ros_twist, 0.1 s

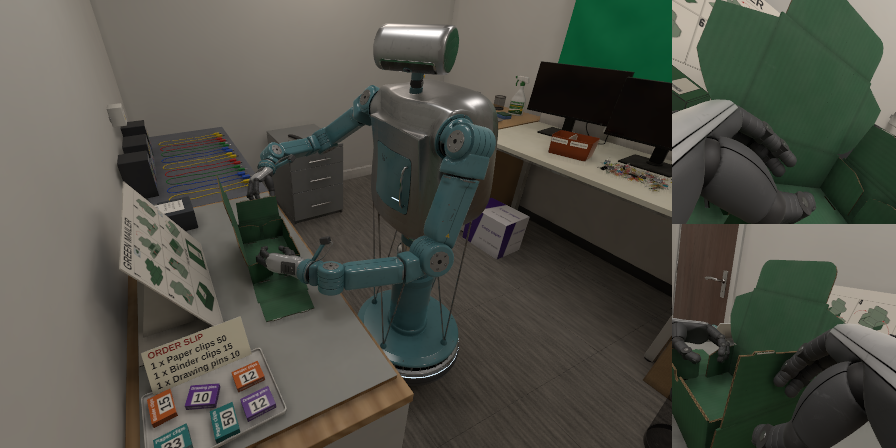R 526 -146 922, 3 66 -75, 80 43 41, 41, tips 15 19 124, 21 75 125, 4 74 125. L 560 63 882, -3 -97 -25, -99 7 -15, 30, tips 18 -25 124, 21 -70 125, 5 -70 125. Base. Camera 719 895 1493, -33 -78 -54, -92 40 -1

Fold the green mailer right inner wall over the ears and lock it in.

right_twist: {linear: {x: 0.037, y: 0.063, z: -0.002}, angular: {x: -0.44, y: -0.32, z: 0.40}}
right_gripper: {position: 0.042}
right_thumb: {thumb_x: 0.000, thumb_y: 0.000, thumb_z: 0.000}
right_index: {index_x: 0.000, index_y: 0.000, index_z: 0.000}
right_middle: {middle_x: 0.000, middle_y: 0.000, middle_z: 0.000}
left_twist: {linear: {x: 0.000, y: 0.000, z: 0.000}, angular: {x: 0.00, y: 0.00, z: 0.00}}
left_gripper: {position: 0.031}
left_thumb: {thumb_x: 0.000, thumb_y: 0.000, thumb_z: 0.000}
left_index: {index_x: 0.000, index_y: 0.000, index_z: 0.000}
left_middle: {middle_x: 0.000, middle_y: 0.000, middle_z: 0.000}
cmd_vel: {linear: {x: 0.000, y: 0.000}, angular: {z: 0.00}}
